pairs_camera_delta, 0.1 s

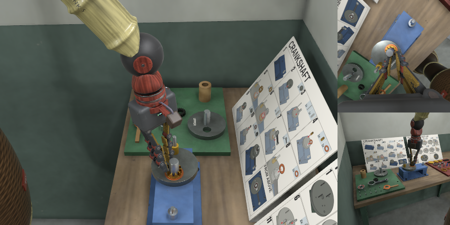R -11 109 829, 14 79 60, -79 46 -41, 13. Camera 743, -4 -77 -64

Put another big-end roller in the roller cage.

position x=-1 y=-8 z=-5 grip=+7
